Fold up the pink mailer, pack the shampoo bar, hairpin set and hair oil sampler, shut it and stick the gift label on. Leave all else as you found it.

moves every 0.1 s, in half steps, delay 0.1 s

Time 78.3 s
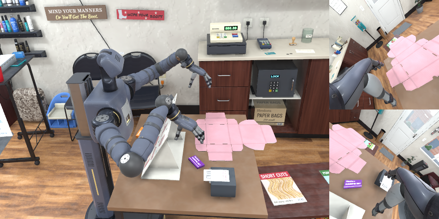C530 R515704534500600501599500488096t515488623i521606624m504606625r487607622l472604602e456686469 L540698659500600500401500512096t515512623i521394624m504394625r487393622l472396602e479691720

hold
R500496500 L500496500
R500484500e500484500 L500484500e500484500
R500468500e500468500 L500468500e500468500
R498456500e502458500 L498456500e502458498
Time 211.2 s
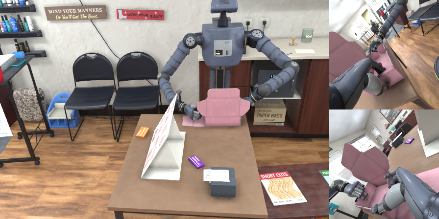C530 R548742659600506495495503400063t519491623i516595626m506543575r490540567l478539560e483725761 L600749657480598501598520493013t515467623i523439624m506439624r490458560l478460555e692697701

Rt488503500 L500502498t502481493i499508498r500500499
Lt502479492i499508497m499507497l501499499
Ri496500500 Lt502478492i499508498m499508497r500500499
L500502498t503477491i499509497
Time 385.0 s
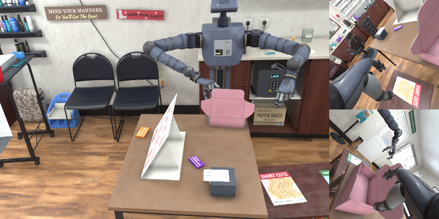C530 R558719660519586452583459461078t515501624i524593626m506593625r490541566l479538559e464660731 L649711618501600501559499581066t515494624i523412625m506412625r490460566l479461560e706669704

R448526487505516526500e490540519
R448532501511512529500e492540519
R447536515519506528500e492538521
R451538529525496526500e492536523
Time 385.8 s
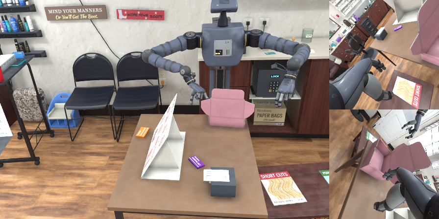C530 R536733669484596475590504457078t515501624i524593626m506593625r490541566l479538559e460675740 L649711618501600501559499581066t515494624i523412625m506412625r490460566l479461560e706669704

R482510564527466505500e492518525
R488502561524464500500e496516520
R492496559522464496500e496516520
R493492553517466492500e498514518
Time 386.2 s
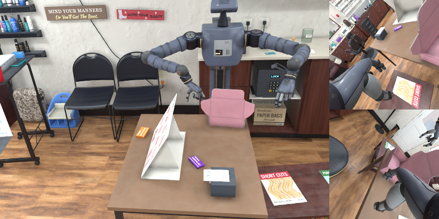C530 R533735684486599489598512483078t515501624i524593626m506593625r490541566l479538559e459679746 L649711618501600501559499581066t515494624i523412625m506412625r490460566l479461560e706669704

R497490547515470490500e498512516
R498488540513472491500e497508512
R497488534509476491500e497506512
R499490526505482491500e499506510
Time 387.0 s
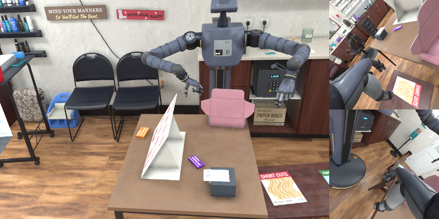C530 R532731698500600500599500517078t515501624i524593626m506593625r490541566l479538559e458681750 L649711618501600501559499581066t515494624i523412625m506412625r490460566l479461560e706669704

hold
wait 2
R500498504
R500496504
hold
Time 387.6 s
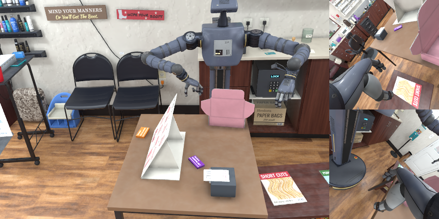C530 R532730699500600500599500517078t515501624i524593626m506593625r490541566l479538559e458681750 L649711618501600501559499581066t515494624i523412625m506412625r490460566l479461560e706669704

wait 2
R500498500 L500498500
R500488500e500490502 L500488502e500482500
R500472500e500474502 L500472500e500466500
R500460502e500460500 L500458500e500458500
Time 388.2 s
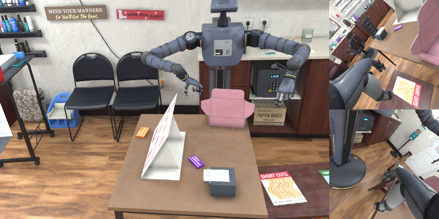C530 R532728699500600500599500516078t515501624i524593626m506593625r490541566l479538559e458678750 L649709618501600501559499581066t515494624i523412625m506412625r490460566l479461560e706665704

R500450502e498454500 L500450502e500456500
R500448500e498454500 L500448502e500456500
R500456500e500458500 L500456500e500458500
R500458500e500460500 L500458500e500458500
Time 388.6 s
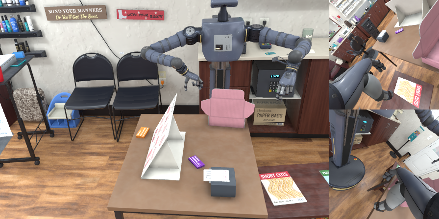C530 R532717699500600500599500516078t515501624i524593626m506593625r490541566l479538559e458668750 L649698618501600501559499581066t515494624i523412625m506412625r490460566l479461560e706655704

R500460500e500462500 L500460500e500460500
R500462500e500462500 L500462500e500462500
R500462500e500460502 L500462500e500462500
R500462500e500458502 L500460500e500460500
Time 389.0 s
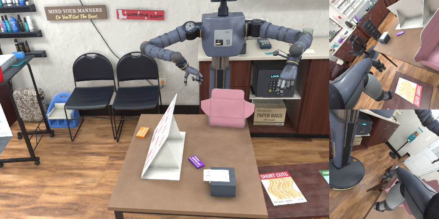C530 R532709699500600500599500517078t515501624i524593626m506593625r490541566l479538559e458660750 L649689618501600501559499581066t515494624i523412625m506412625r490460566l479461560e706646704

R500468500e500460502 L500468500e500460500
R500480500e500472502 L500482500e502472498
hold
hold
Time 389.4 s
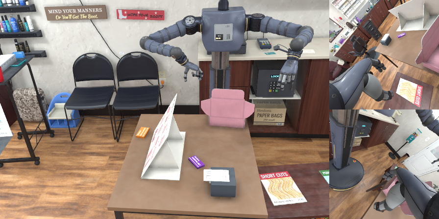C530 R532703699500600500599500517078t515501624i524593626m506593625r490541566l479538559e458654750 L649683618501600501559499581066t515494624i523412625m506412625r490460566l479461560e706640704

hold
hold
hold
L500498502 B500500498
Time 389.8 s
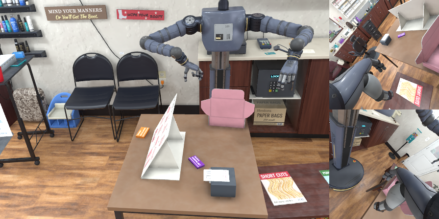C530 R532703699500600500599500517078t515501624i524593626m506593625r490541566l479538559e458654750 L649684618501600501559499581066t515494624i523412625m506412625r490460566l479461560e706641704

B500500490
B500500478
L496498500 B500500465
R496500502 L494498501 B500500455
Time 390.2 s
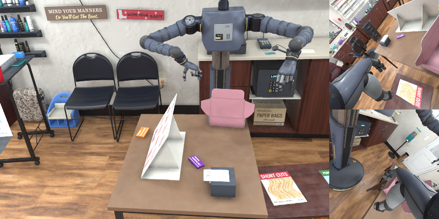C530 R529703701499600500599501512078t515501624i524593626m506593625r490541566l479538559e456654759 L642684616500600501562499578067t515494624i523412625m506412625r490460566l479461560e701641697

L494498499 B500500445
B500500437
R499500502 B500500431
L498500501 B500500427
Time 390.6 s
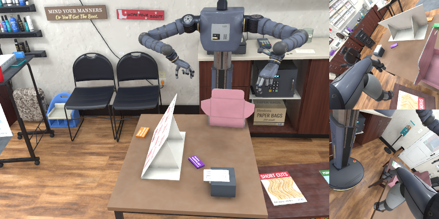C530 R515703714500600500600500495078t515501624i524593626m506593625r490541566l479538559e454654785 L611683609501600501575499566067t515494624i523412625m506412625r490460566l479461560e682641678

B500500425
B500500424
B500500426
B500500429
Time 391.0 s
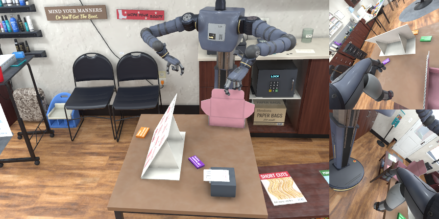C530 R501703734500600500596500472078t515501624i524593626m506593625r490541566l479538559e458654817 L570684610501600500588499547067t515494624i523412625m506412625r490460566l479461560e655641660

B500500435
L503498500 B500500442
B500500451
B500500461
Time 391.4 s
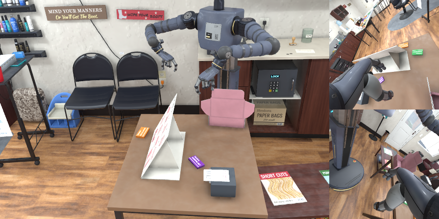C530 R493703753500600500589500454078t515501624i524593626m506593625r490541566l479538559e466654841 L537683618501600500596499529067t515494624i523412625m506412625r490460566l479461560e632641651

L504500499 B500500472
R501500496 B500500484
L506500497 B502500496
B509500505
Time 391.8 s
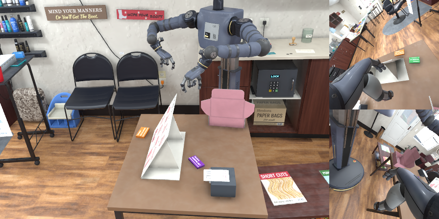C530 R491703760500600500585500447078t515501624i524593626m506593625r490541566l479538559e469654848 L525683622501600500598499522067t515494624i523412625m506412625r490460566l479461560e624641649

B521500512
L496504496 B533501518
B544501523
R494502492 B552501525
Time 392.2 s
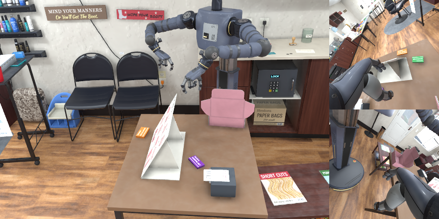C530 R485703749499600500587500451078t515501624i524593626m506593625r490541566l479538559e456654832 L525683612501600500596499526067t515494624i523412625m506412625r490460566l479461560e622641641

L499504496 B558501528
B562502532
B563502533
B562502531
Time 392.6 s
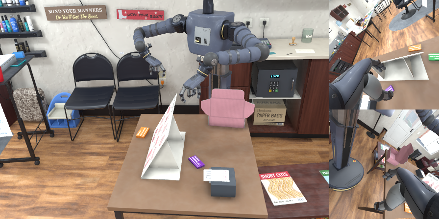C530 R470703719500600500591500459078t515501624i524593626m506593625r490541566l479538559e434654799 L523683588501600500594499535067t515494624i523412625m506412625r490460566l479461560e617641626

B558502529
B551501526
B542501520
B533501516
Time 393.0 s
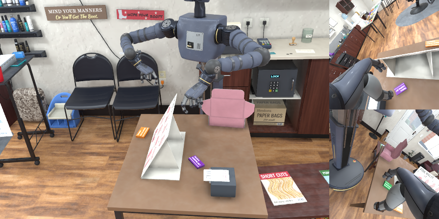C530 R458703691500600501594500467078t515501624i524593626m506593625r490541566l479538559e417654770 L522684564501600501590499543067t515494624i523412625m506412625r490460566l479461560e613641612

L502494506 B521501511
B509500504
hold
R503498508
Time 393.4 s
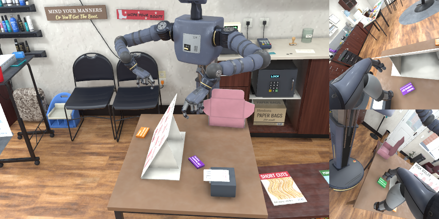C530 R455703682500600501595500470078t515501624i524593626m506593625r490541566l479538559e413654763 L522684557501600501589499545067t515494624i523412625m506412625r490460566l479461560e612641608

hold
hold
hold
hold
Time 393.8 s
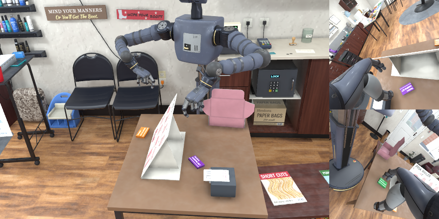C530 R456703683500600500595500470078t515501624i524593626m506593625r490541566l479538559e413654763 L523683558501600500589499545067t515494624i523412625m506412625r490460566l479461560e612641608

hold
L502498503
hold
R500502496 L499504498
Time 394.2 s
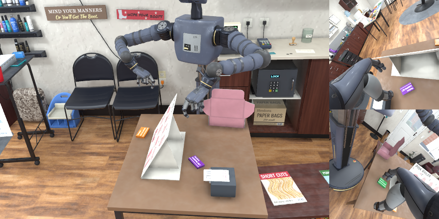C530 R456703683500600500595500470078t515501624i524593626m506593625r490541566l479538559e413654763 L523683558501600500589499545067t515494624i523412625m506412625r490460566l479461560e613641608

R493516467 L499532498
R487534435 L501564497
R485542417 L500582496
R485542414500498500500 L500584496
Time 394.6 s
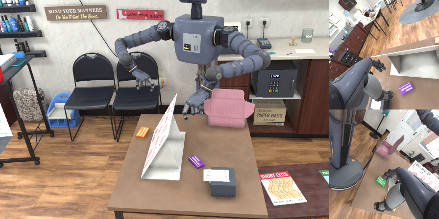C530 R454708673500600500595500470078t515501624i524593626m506593625r490541566l479538559e414660751 L523692558501600500589499545067t515494624i523412625m506412625r490460566l479461560e612645609

R486542416 L502582496
R486542419 L502578499
R483540418 L502578499499498503500e492526503
R485542417 L499580498
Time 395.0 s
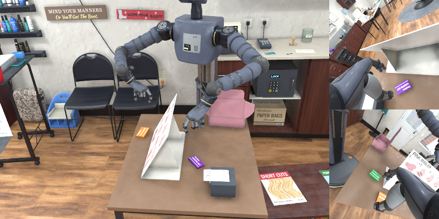C530 R451717655500600501596500471078t515501624i524593626m506593625r490541566l479538559e418668733 L523711557501600500589499545067t515494624i523412625m506412625r490460566l479461560e611652609

R487546420 L501582497
R487552425498498501500e532514427 L502582499
R491564437e535514432 L500580500
R496572450 L500578500
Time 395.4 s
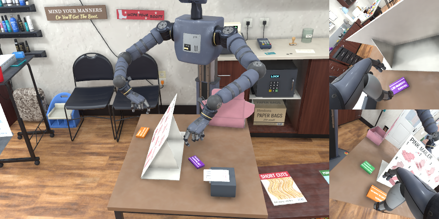C530 R448728637501600501596500472078t515501624i524593626m506593625r490541566l479538559e425672716 L523729556500600501589500546067t515494624i523412625m506412625r490460566l479461560e607660611

R498570468 L501568502
R501558483 L501552502
R501534494 L500528500
R500512500 L498508501
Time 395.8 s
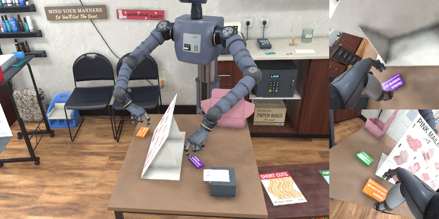C530 R448742631500600500596500472078t515501624i524593626m506593625r490541566l479538559e431676710 L523743556500600501589500546067t515494624i523412625m506412625r490460566l479461560e603666612

hold
hold
hold
hold
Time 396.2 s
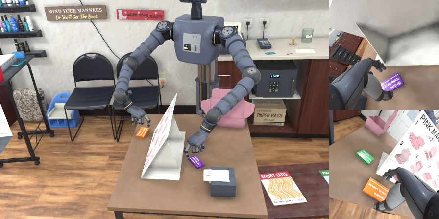C530 R448743631500600500596500471078t515501624i524593626m506593625r490541566l479538559e431676710 L523743556500600500589500546067t515494624i523412625m506412625r490460566l479461560e603666612

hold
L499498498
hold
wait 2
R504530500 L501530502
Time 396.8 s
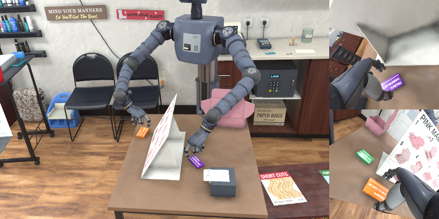C530 R448743631500600500596500471078t515501624i524593626m506593625r490541566l479538559e431676710 L523743556500600500589500546067t515494624i523412625m506412625r490460566l479461560e603666612

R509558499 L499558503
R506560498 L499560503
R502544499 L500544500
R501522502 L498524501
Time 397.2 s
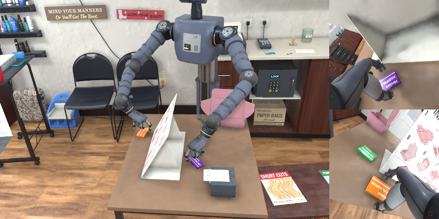C530 R449753631500600500596500471078t515501624i524593626m506593625r490541566l479538559e437680707 L523753556500600501589500546067t515494624i523412625m506412625r490460566l479461560e598672614

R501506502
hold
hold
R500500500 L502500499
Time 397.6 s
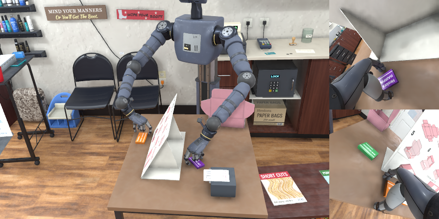C530 R449755631500600500596500471078t515501624i524593626m506593625r490541566l479538559e437681706 L523755557500600500589500546067t515494624i523412625m506412625r490460566l479461560e598672614

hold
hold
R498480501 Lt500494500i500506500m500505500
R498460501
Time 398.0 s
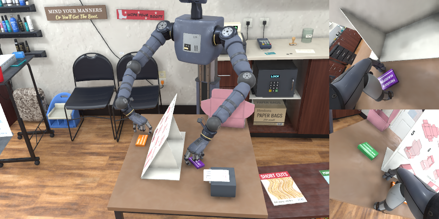C530 R449755631500600500596500471078t515501624i524593626m506593625r490541566l479538559e436680707 L523755557500600500589500546066t515494624i523413625m506412625r490460566l479461560e598672614

R509444499e472480516 Lt500494500i500506500m500505500
R525438498e474478515 Lt500495500i500505500m500505500e500492496
R527450497 Lt500495500i500505500m500505500
R521472499 L500498500500498500500i500505500m500504500
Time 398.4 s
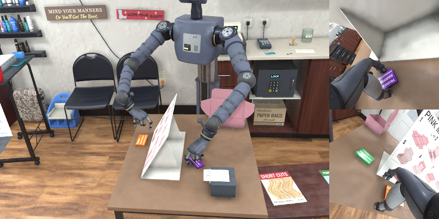C530 R452743630500600500596500471078t515501624i524593626m506593625r490541566l479538559e431676710 L523755557500600500589500546052t515486624i523420625m506419625r490460566l479461560e598671614

R511488498 Lt500496500i500505500m500504500
R502496499 Lt500496500i500504500m500504500
Li500504500m500504500
Lt500501500i500499500m500504500
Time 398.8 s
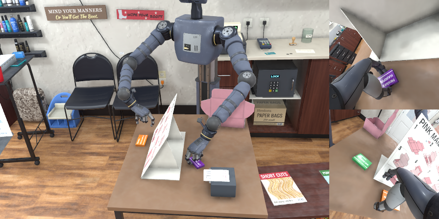C530 R454740630500600500596500471078t515501624i524593626m506593625r490541566l479538559e431676710 L523755557500600500588500547043t515483624i523425625m506424625r490460566l479461560e598671614

L500500500t500499500i501500500m501500500
L500498500t501493500i500502500m500501500r500500499l500500499
L500490500t501486498i500506499m500503499r500500497l500500497
L500476500t501485498i499507499m500506499l501500497
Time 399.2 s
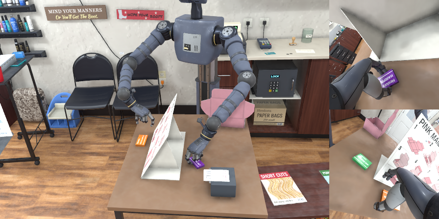C530 R454740630500600500596500471078t515501624i524593626m506593625r490541566l479538559e431676710 L523755557500600500588500547042t515482624i524425625m506425625r490460566l479461559e598671613

L500444500i499508499m500507498r500500497
L503414501t501486498i499509499m500508498r500500497l501499497
L502400503r500500497
L504398507r500500497l500500498
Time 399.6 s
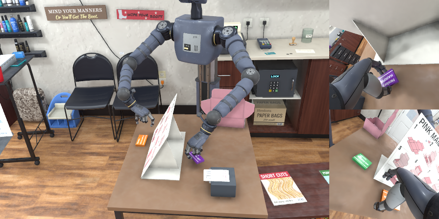C530 R454740630500600500596500471078t515501624i524593626m506593625r490541566l479538559e431676710 L523741557500600500588500547040t515481624i524426626m506426625r490460562l479461555e605663611

L511400510t501485497r500500497l500500498
L517402515e544450498
L521404522e547450503
L526406526r500499498l500499498
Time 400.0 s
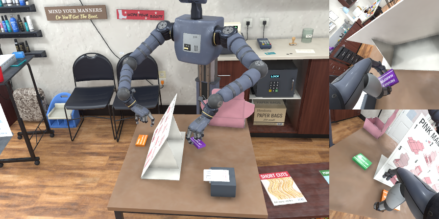C530 R454740630500600500596500471078t515501624i524593626m506593625r490541566l479538559e431676710 L526719559500600500588500547040t515481624i524426626m507426625r491460559l479460553e615652611

L528408529
L528408529
L527408528r499499499l500499499
L527410528
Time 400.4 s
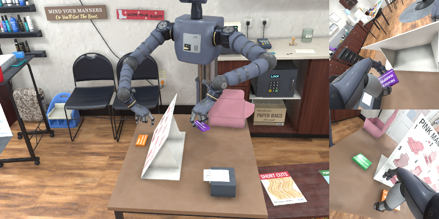C530 R454740630500600500596500471078t515501624i524593626m506593625r490541566l479538559e431676710 L532698566500600500588500547040t515481624i524426626m507426625r491460557l479459551e625644614

L524424523
L518442517r500498499
L509468511
hold
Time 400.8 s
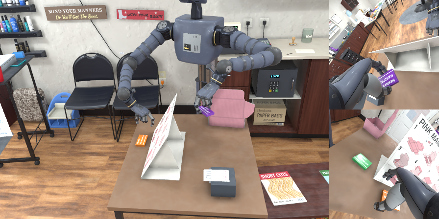C530 R454740630500600500596500471078t515501624i524593626m506593625r490541566l479538559e431676710 L537683570500600500588500547040t515481624i524426626m507426625r490458556l478459551e630640616

L499500498
hold
hold
hold
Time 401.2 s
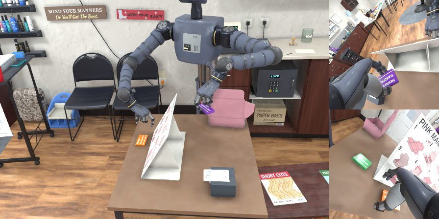C530 R454740630500600500596500471078t515501624i524593626m506593625r490541566l479538559e431676710 L537683570500600500588500547040t515481624i524426626m507426625r490457556l478459551e630640616

B504500500
B517500500
B532500500
B542500500
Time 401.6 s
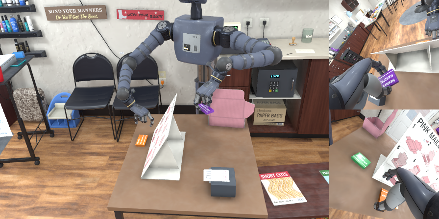C530 R451739626500600499596500471078t515501624i524593626m506593625r490541566l479538559e427676704 L534682566500600500588501547040t515481624i524426626m507426625r490457556l478459551e626640610

B542500500
R498502497 B534500500
B519500500
hold
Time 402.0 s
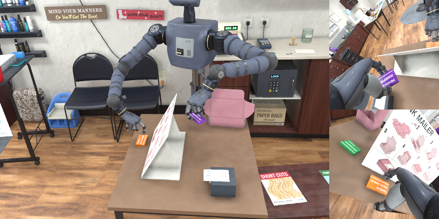C530 R441741610501600501596500471078t515501624i524593626m506593625r490541566l479538559e419676692 L523684550501600501589499547040t515481624i524426626m507426625r490457556l478459551e618640598

hold
hold
hold
hold
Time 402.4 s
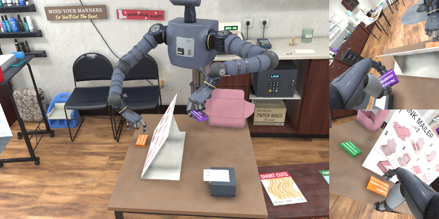C530 R443739614499600499596500471078t515501624i524593626m506593625r490541566l479538559e419676693 L527681554499600499588501547040t515481624i524426626m507426625r490457556l478459551e618640598

hold
hold
hold
hold
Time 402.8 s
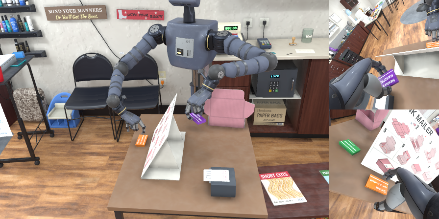C530 R442740612500600500596500471078t515501624i524593626m506593625r490541566l479538559e419676692 L525683552500600501589499547040t515481624i524426626m507426625r490457556l478459551e618640598

R504500502500498500500
R516520495500490500500 L498502497
R531538489500482500500
R535548492500482500500
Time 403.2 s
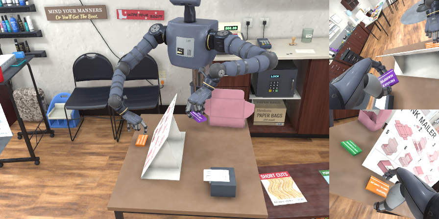C530 R445744611500600500598500478078t515501624i524593626m506593625r490541566l479538559e423677689 L525683552500600500588500547040t515481624i524426626m507426625r490457556l478459551e618640598

R528548496500486500500
R514544500500492500500
R503538501
R497522499
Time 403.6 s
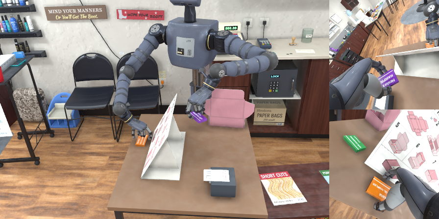C530 R449754611500600500599500485078t515501624i524593626m506593625r490541566l479538559e429681684 L525683552500600500588500547040t515481624i524426626m507426625r490457556l478459551e618640598

hold
hold
R501498502
Rt500506500i499497500m500496500
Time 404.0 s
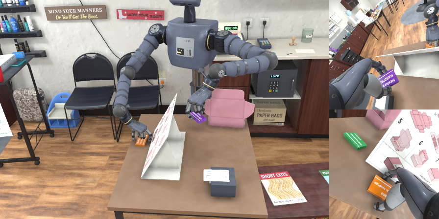C530 R449755611500600500599500485078t515501624i524593626m506593625r490541566l479538559e429681684 L525683552500600500589500547040t515481624i524426626m507426625r490457556l478459551e618640598

Ri499496500m500495500
Rt500506500i500496500m500495500
Rt500506500i500496500m500495500
Rt500506500i500496500m500495500
